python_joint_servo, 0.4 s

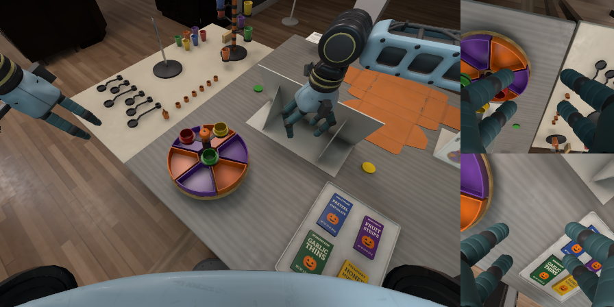R joints 107 50 -103 109 100 -86 144, 451 -186 274, 0 0 -100, 6 -100 0, 52, tips 18 -34 131, 19 34 131, -19 34 131, -19 -34 131. L joints 80 88 -62 122 99 -90 -85, 412 329 337, 22 -14 -97, 51 86 -1, 42, tips 19 29 131, 19 -29 131, -19 -29 131, -19 29 131. Torso joints 741. Base. Head 0 57. Camera 123 1 658, 54 0 -84, 0 -100 0
right.servo_j([1.859, 0.870, -1.796, 1.902, 1.738, -1.507, 2.515])
right.gripper.move(0.052)
right.move_thumb(0.018, -0.034, 0.131)
right.move_index(0.019, 0.034, 0.131)
right.move_middle(-0.019, 0.034, 0.131)
right.move_ring(-0.019, -0.034, 0.131)
left.servo_j([1.401, 1.528, -1.089, 2.136, 1.722, -1.572, -1.476])
left.gripper.move(0.042)
left.move_thumb(0.019, 0.029, 0.131)
left.move_index(0.019, -0.029, 0.131)
left.move_middle(-0.019, -0.029, 0.131)
left.move_ring(-0.019, 0.029, 0.131)
torso.move(0.741)
base.move(0.000, 0.000, 0.000)
head.move(-0.001, 0.994)

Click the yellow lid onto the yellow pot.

right.servo_j([1.902, 1.168, -1.783, 1.793, 1.713, -1.642, 2.433])
left.servo_j([1.401, 1.526, -1.089, 2.135, 1.720, -1.574, -1.475])
left.gripper.move(0.043)
head.move(-0.003, 0.994)
